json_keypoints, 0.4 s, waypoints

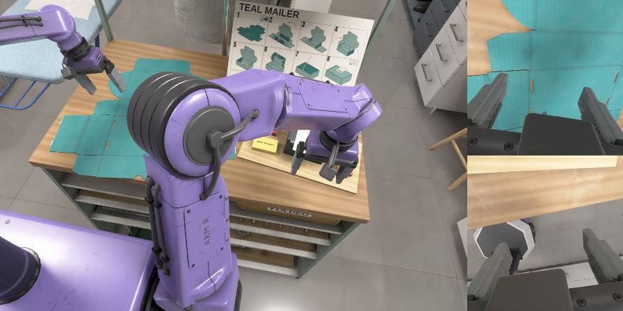R 403 -427 170, 0 0 -100, 0 -100 0, 94. L 601 188 110, 6 -28 -96, 4 -96 28, 94. Camera 13 -270 749, 56 6 -83, 18 -98 6
{"right": {"points": [402.9, -427.2, 290.4, 402.8, -370.1, 170.5, 402.9, -484.1, 170.4]}, "left": {"points": [594.1, 220.9, 225.4, 603.2, 133.0, 126.2, 598.6, 242.4, 94.4]}}

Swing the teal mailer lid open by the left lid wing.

{"right": {"points": [402.8, -427.3, 290.3, 402.8, -370.3, 170.4, 402.6, -484.3, 170.3]}, "left": {"points": [591.3, 275.0, 223.3, 600.7, 218.0, 103.7, 581.4, 330.3, 102.9]}}
